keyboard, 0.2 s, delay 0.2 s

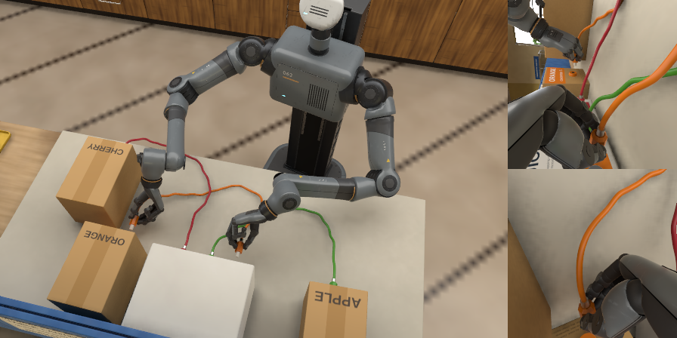R -382 1296 634, -68 47 -57, 62 78 -9, 14, tips 14 29 124, 25 60 126, 6 59 126, -14 43 56. L -43 1280 534, -23 71 -66, 96 6 -27, 15, tips 17 -29 124, 25 -62 125, 6 -59 125, -14 -43 56. Base. Camera 1359, 0 84 54, 100 0 0

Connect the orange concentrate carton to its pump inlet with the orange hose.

R> a7 r1 s7 k1 e1 x14 L> d1 f3 s11 x14
